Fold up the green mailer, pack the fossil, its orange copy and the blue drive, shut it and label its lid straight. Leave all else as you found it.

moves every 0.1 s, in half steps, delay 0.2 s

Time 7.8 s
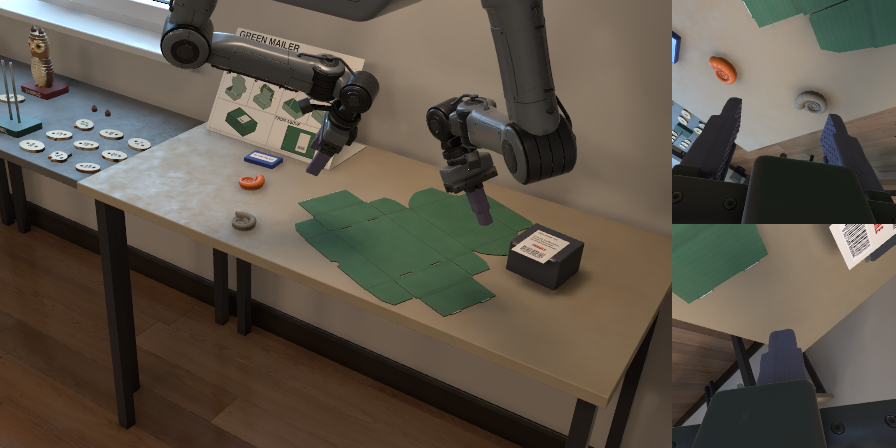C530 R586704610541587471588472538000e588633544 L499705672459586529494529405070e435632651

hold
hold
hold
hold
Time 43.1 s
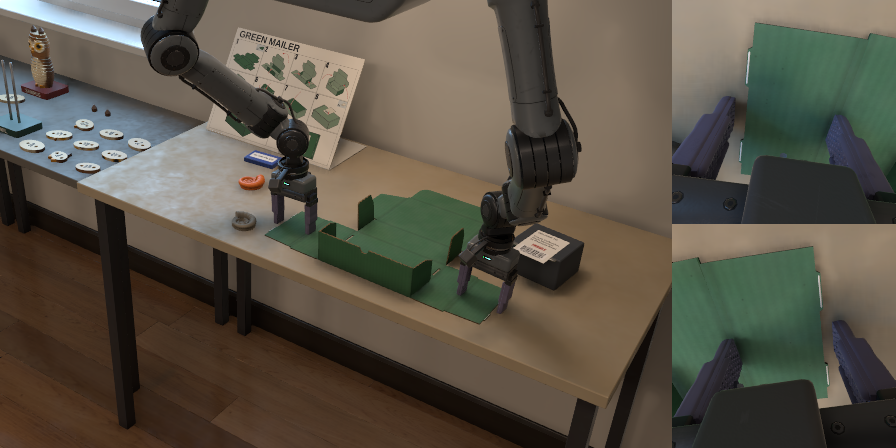C530 R587746601496600503582505443080e584631534 L490746669504600497582495443080e429631640

hold
R494504504 L506502496
R488502508 L512502492
R484502512 L516500488
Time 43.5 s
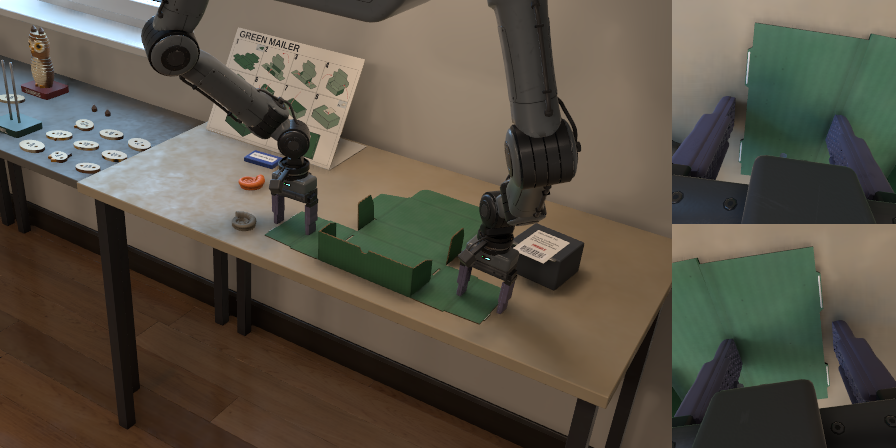C530 R587746602496600503582505443080e583631534 L490746669503600498582496443081e429631640

R484502512 L518500488498500496500
R486500508 L510500492
R488500506 L506500496
R488494506 L506494496
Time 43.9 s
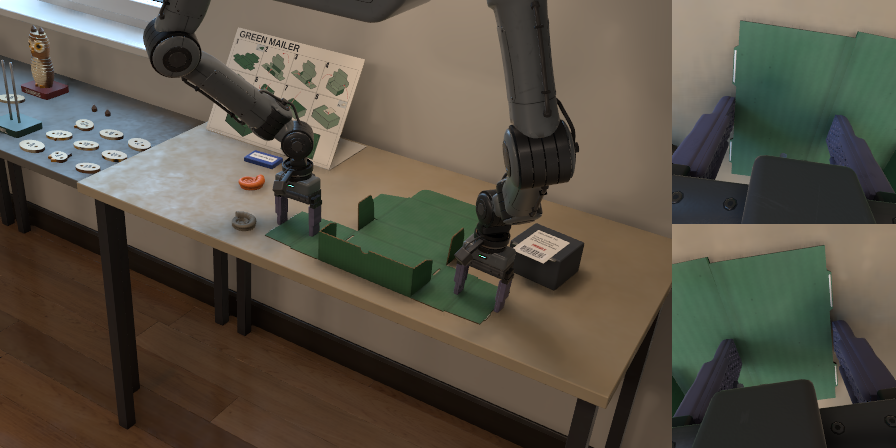C530 R586746603497600502582504443081e583632535 L492746668504600498582496443081e430632640

R488488506 L506488496
R490482506 L508480494498500498500
R490476508502500500500 L512474492500500500500
R486470510498500496500 L514470488504500504500
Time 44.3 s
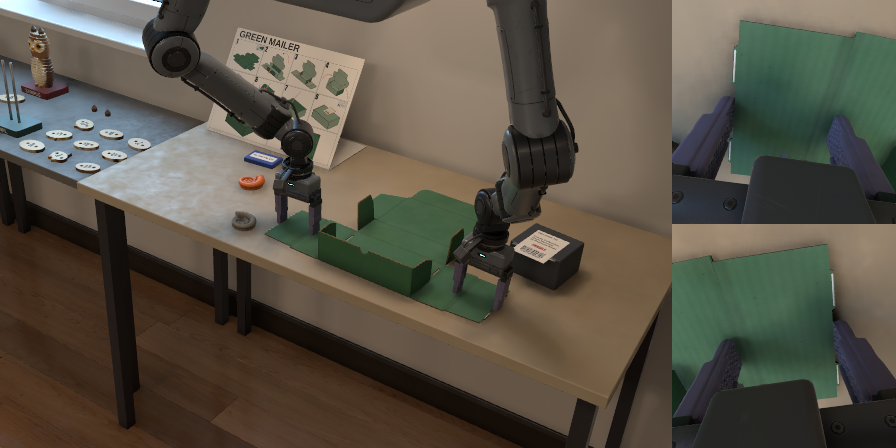C530 R585744603496600502582504443081e583631533 L492744668503600498582496443081e429631639

R480468512492500490500 L518470484506500510500
R476474516488498484500 L522474482512500516500
R476480518486498480500 L526480482516500520500
R474486518484500478500 L526486482516502522500
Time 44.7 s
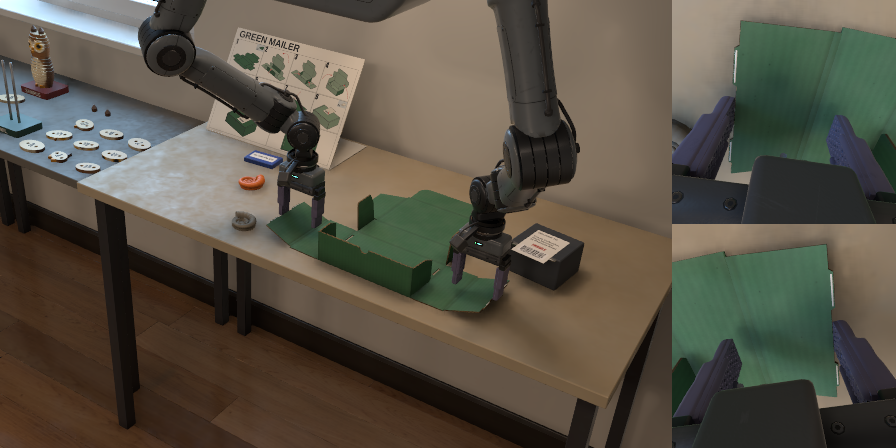C530 R584738604504600497582495443081e583631533 L493738667496600503582505443081e428631639

R476490518484500478500 L524490482514502520500
R480496514488498484500 L520496486512500514500
R484500510496498492500 L514500490506500506500
R492502506508500510500 L506502494492502490500
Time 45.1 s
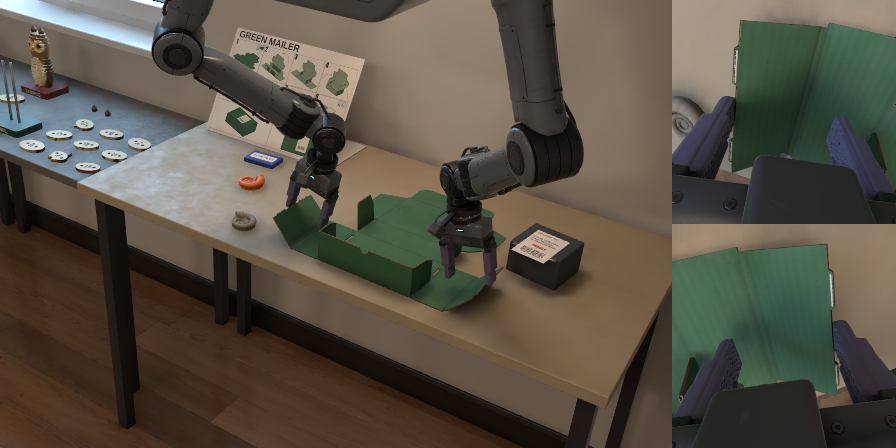C530 R580735606523596484579472445081e587633543 L497735664477596516579528445082e435633646

R498504500520500526500 L500504500482502474500
R506510496523498532500 L492510506479500468500
R510514492523498534500 L490514508477500466500e469492453
R510516494525500534500e471494465 L490516508477502466500
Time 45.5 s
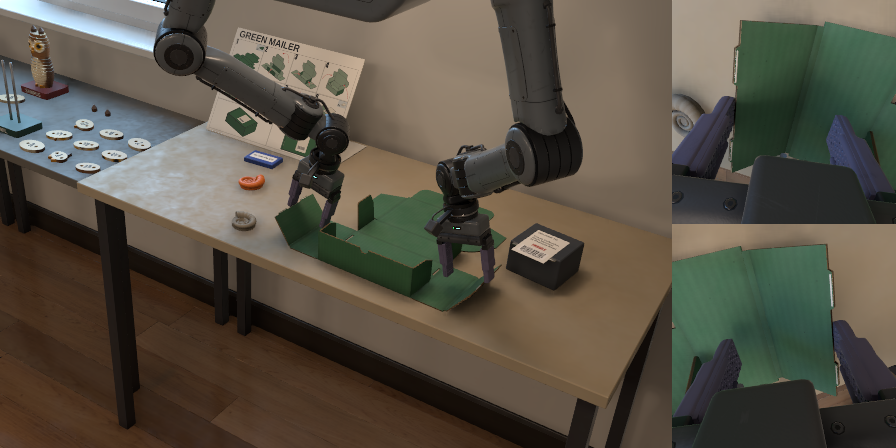C530 R581735606515598489580482443081e583632535 L496735665485598510581519444082e430632640

R508514494525500534500 L490516506477502466500
R510508492525500534500 L490508508477500466500
R512500490523500534500 L488500508477500466500
R514500488521500532500 L484500510477500468500
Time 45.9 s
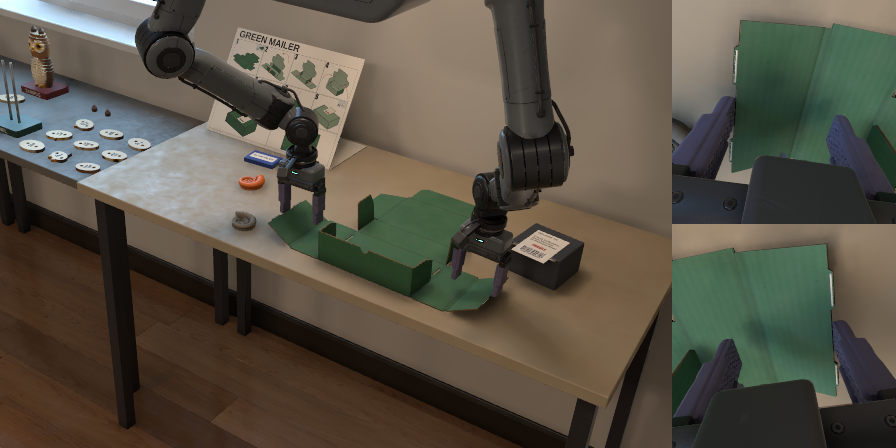C530 R584738604491599507582511443080e579631530 L493738667509599494581489443081e427631635

R516504488521500530500 L482504512477500468500
R510504492523500532500 L488504508479500468500
R504502498523500532500 L496504504479500470500
R496498504521500530500 L506498496477500470500
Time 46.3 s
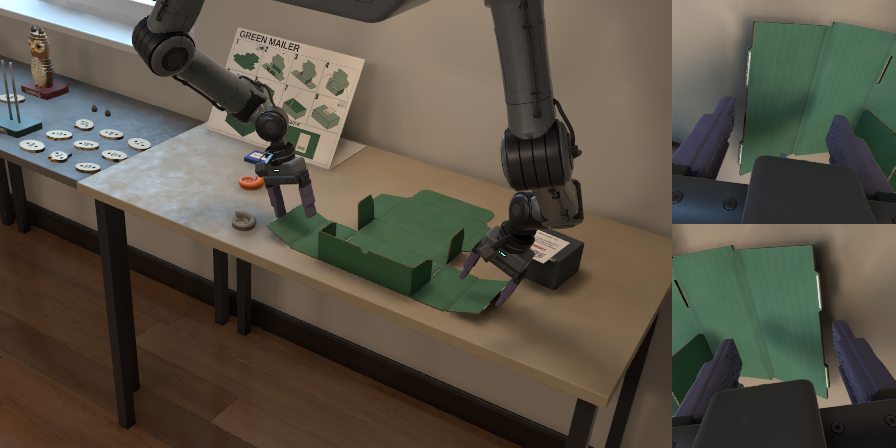C530 R587739601467592523575540448080e584630532 L490738669533591477575459448080e427630640

R488490512519500528500 L514490492479500472500
R484484512514500522500 L516484490486500480500
R484480510508500512500 L516480488492500488500
R484474510 L516476486
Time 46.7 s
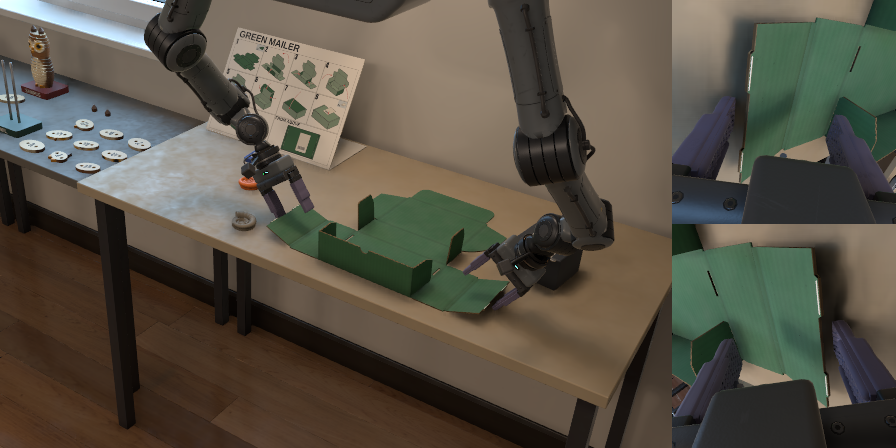C530 R585737603448577537563564456080e589631538 L492737668552577464564437456080e432631648

R482472512 L518472486
R480476514498500498500 L518474486502500504500
R482482512496500496500 L516480488504500506500
R488490508498500496500 L510490492
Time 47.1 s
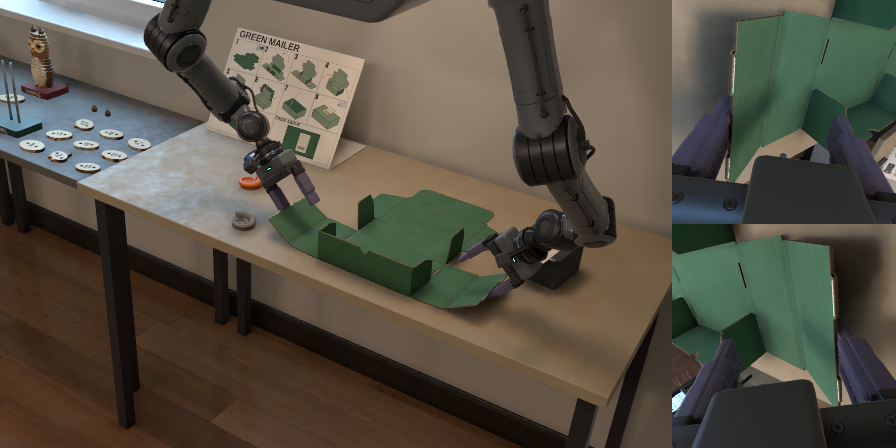C530 R582732605446575538561566457080e586631534 L495732665554575462562434457081e429631644

R496496504
hold
hold
R500502500500500500460 L500502500500500500460
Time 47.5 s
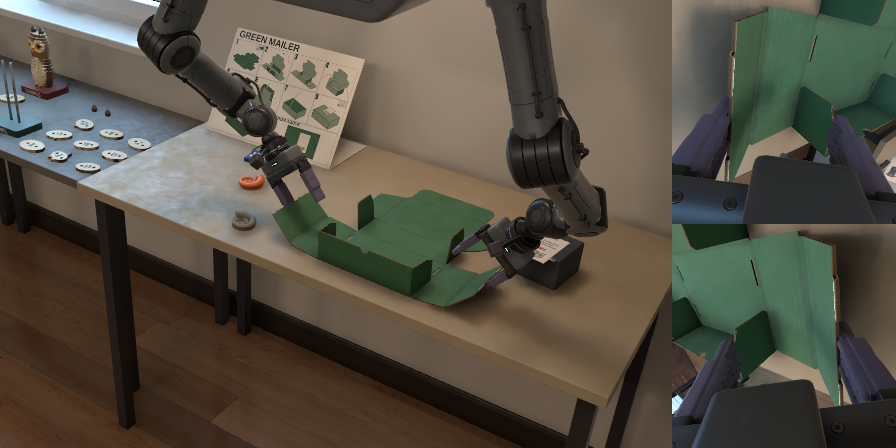C530 R580730607448577537563564456080e584631533 L497730664552577463563436456081e428631642

R502504498500500500460 L500504502500500500460
R506506496500500500460 L494506504500500500460
R510510492498500498500 L490510508
R514514490498500498460 L486512510502500502460
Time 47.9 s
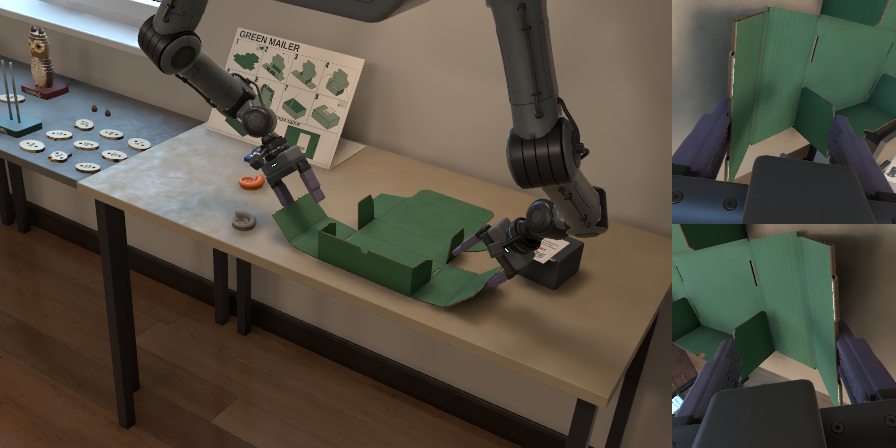C530 R581730606448577537563564456065e585631533 L496730665552577463563436456072e428631642

R516514488498500498460 L484514510502500504460
R516514490498500498464 L484514510502500502460
R512512492 L488512510502500502471
R506508494500500498500 L492508506
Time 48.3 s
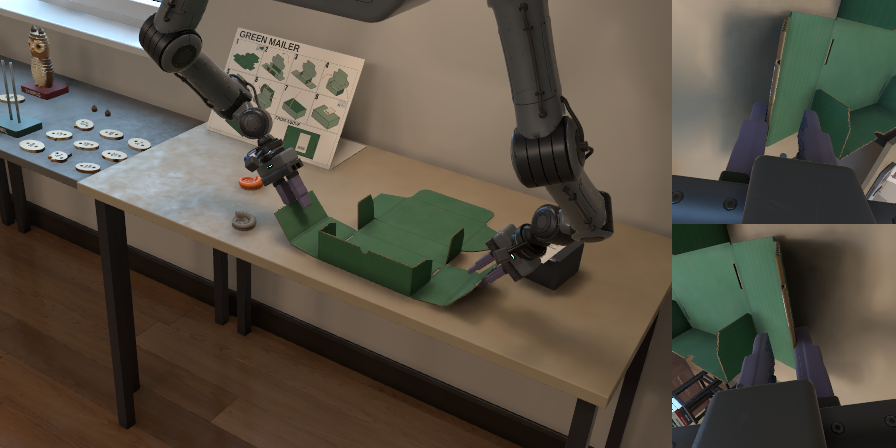C530 R584733604449578536564562455007e587631534 L493733667551578464564438455015e429631644

R504506496 L498506502
L496504502
hold
R504500498
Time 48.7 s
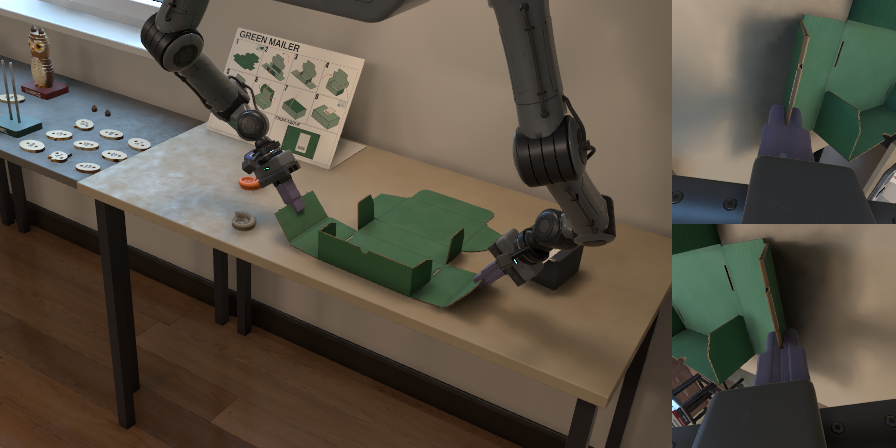C530 R585735603449578536564563455002e587631535 L492735668551578464564438455002e429631645

R506500498498500498500
R504498498 L498498502502500504500
R502490500494500492500 L502490500506500508500
R498480502488500484500 L504480498510500514500
R488468506484500478500 L510468492516500522500
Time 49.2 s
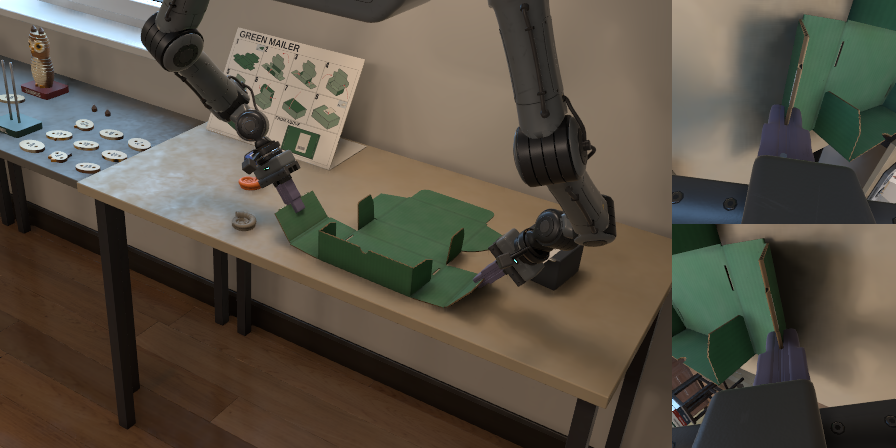C530 R585734603449579535564562455002e586630534 L492734668550579465565439455002e428630644

R482456514481500472500 L518456488519500528500
R472450519479498470500 L530450479521500530500
R461450529479498470500 L541450473521500530500
R449454535479500468500 L551454467521500530500
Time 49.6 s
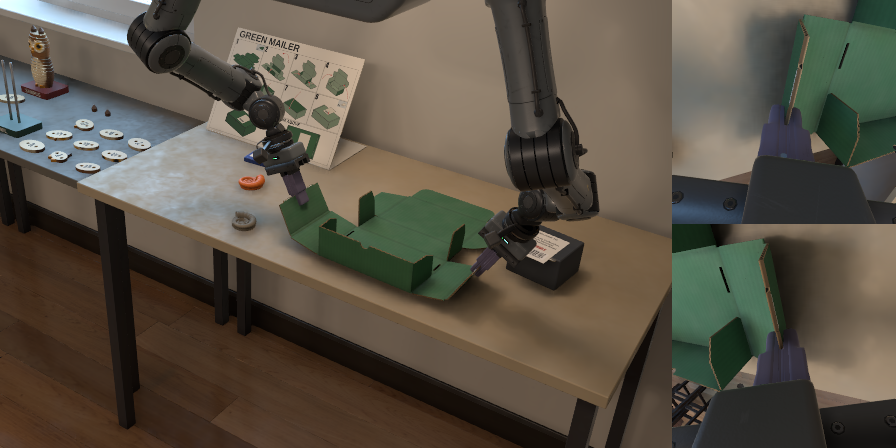C530 R582726605467591523575541448002e580629526 L495726666533591477575459448002e423629635

R445460539477500468500 L553460465523500532500
R447470537479500470500 L553470463521500530500
R453480535482500474500 L551478465520500526500
R457488529484500478500 L545488469516500524500
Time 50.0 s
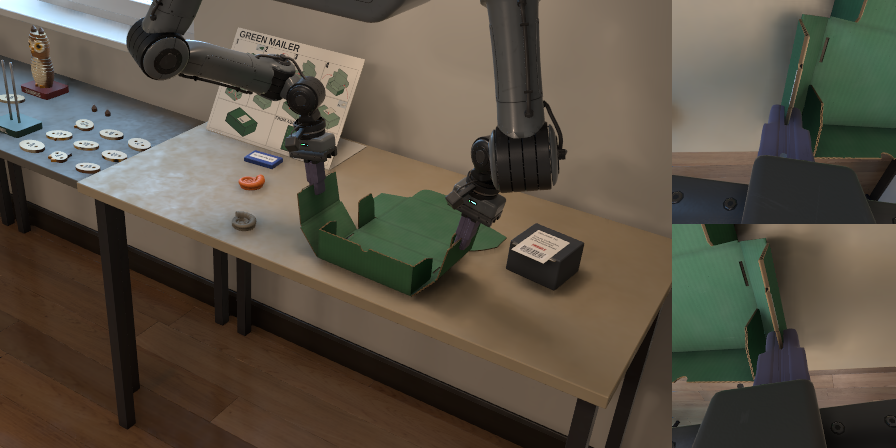C530 R572716612491599506581511443002e575631529 L505716659509599494582489443002e428631631

R464494525484500480500 L536494475514500520500
R474498518490500486500 L524498484510500514500
R486500510494498492500 L516500490506500508500
R492500504 L508500492
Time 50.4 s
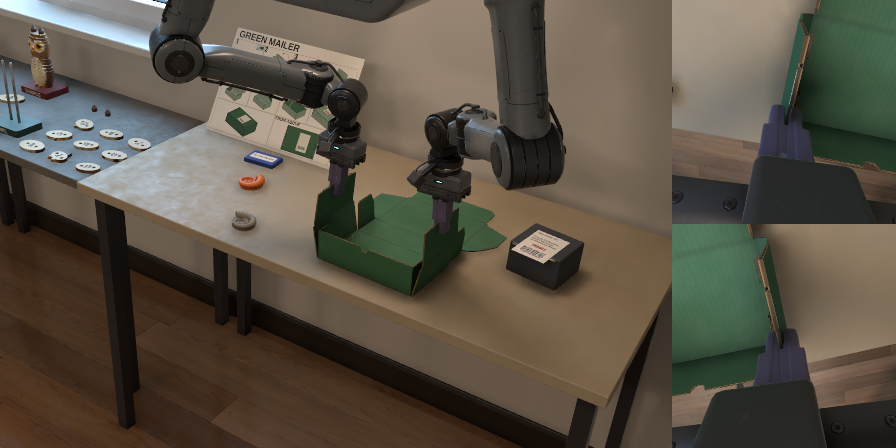C530 R564714618509599494581489443002e581634540 L514714653491599506582511443002e435634639

R496500502500500500500
hold
hold
R500500502500500502540 L502500500500500500540
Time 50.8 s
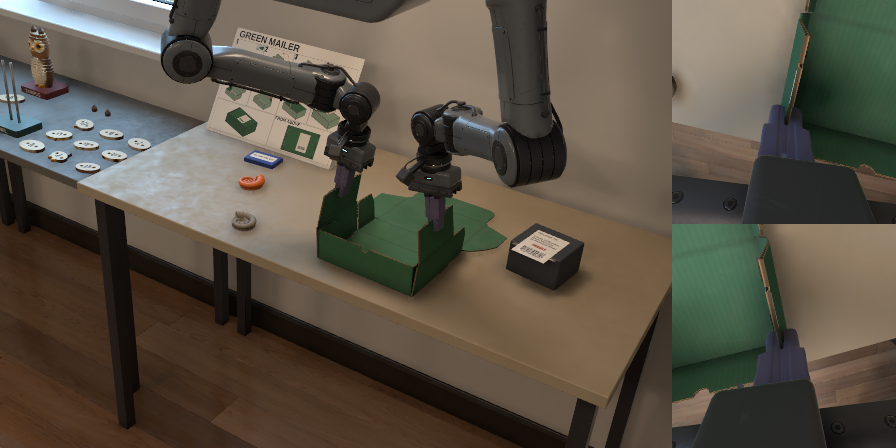C530 R562714619512599492581485443002e581634542 L515714652488599508581514443002e437634639

R500500502500500502540 L502500500500500500540
R500500500500500502540 L500500500500500498540
R498500500500500500540 L500500500500500498540
R498500500500500500540 L500500500500500498540
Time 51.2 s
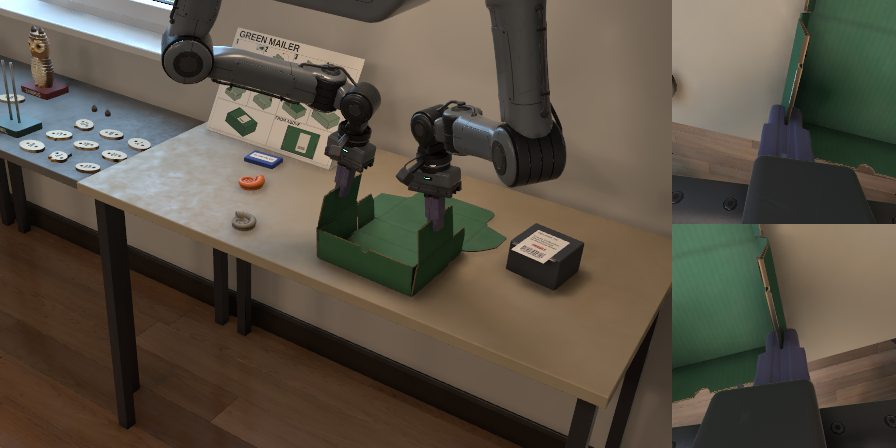C530 R563714619512599492581486443002e581634541 L515714652488599508581515443002e437634639

R500500500500500502540 L500500502500500500540
R500500500500500502536 L500500500500500500533
hold
hold
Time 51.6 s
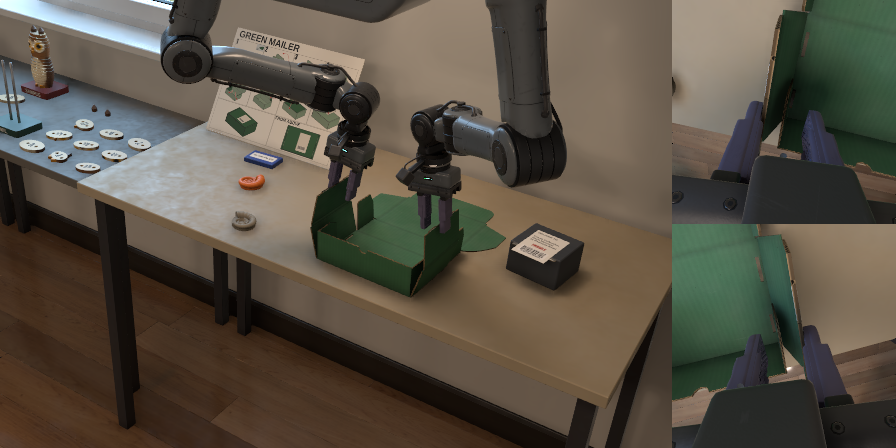C530 R562714619511599492581486443042e580634541 L515714652488599508581514443042e437634639

hold
hold
hold
R502498498502500502500 L498498502498500498500
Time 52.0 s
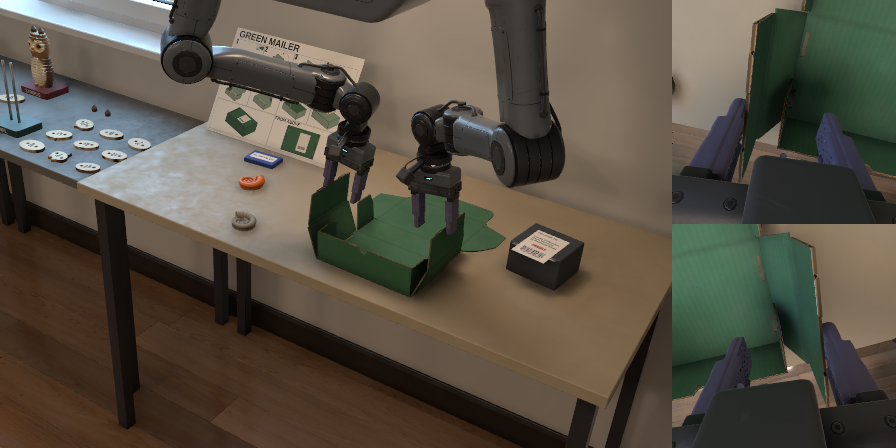C530 R562714619511599492581486443062e580634541 L515714652488599508581514443062e437634639

R516484488510500512500 L486486512492500488500
R534472479518502522500 L470474523486498478500
R546474483522506516500 L463472535490494474500
R550480501520512502500 L475476546498490476500
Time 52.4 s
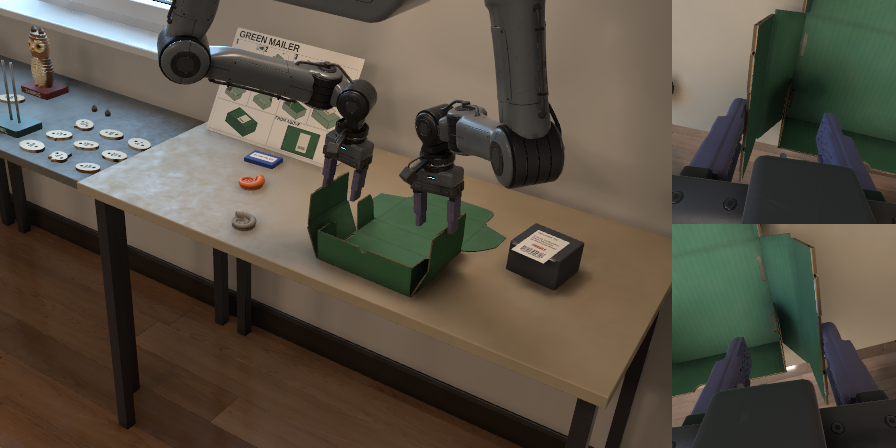C530 R566711617502600499582498442062e574632532 L512711655498600502582503443062e432633631

R533492529512514486500 L507490540512488490500
R509508538502514474500 L530506523522488504500
R503516538497514468500 L534514517528486513500e508494624
R505518534495514470500 L530516513526486514500e536498609
